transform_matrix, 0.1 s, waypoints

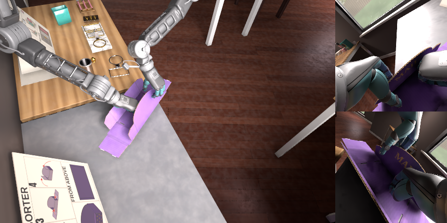R 381 -1 776, 1 2 -100, 55 84 3, 0, tips 20 63 113, 20 70 125, -1 69 124, -15 75 122. L 381 116 844, -6 -3 -100, -93 -35 6, 37, tips 15 1 125, 20 -52 123, 4 -50 121, -11 -49 118. Base. Camera 924 -209 1607, -46 36 -81, 53 84 7
right matrix: -0.838 0.546 0.014 0.381 0.546 0.837 0.024 -0.001 0.002 0.027 -1.000 0.776; gripper: 0.000; thumb: 0.020 0.063 0.113; index: 0.020 0.070 0.125; middle: -0.001 0.069 0.124; ring: -0.015 0.075 0.122
left matrix: 0.351 -0.935 -0.055 0.381 -0.936 -0.350 -0.031 0.116 0.009 0.063 -0.998 0.844; gripper: 0.037; thumb: 0.015 0.001 0.125; index: 0.020 -0.052 0.123; middle: 0.004 -0.050 0.121; ring: -0.011 -0.049 0.118
base: 0.000 0.000 0.000

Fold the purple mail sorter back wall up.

right matrix: -0.836 0.549 0.001 0.380 0.549 0.836 -0.001 -0.004 -0.001 -0.001 -1.000 0.767; thumb: 0.021 0.064 0.111; index: 0.019 0.085 0.126; middle: -0.002 0.068 0.123; ring: -0.015 0.084 0.123
left matrix: 0.350 -0.934 -0.073 0.377 -0.937 -0.348 -0.039 0.113 0.011 0.082 -0.997 0.843; gripper: 0.021; thumb: 0.014 0.001 0.125; index: 0.020 -0.044 0.120; middle: 0.005 -0.044 0.118
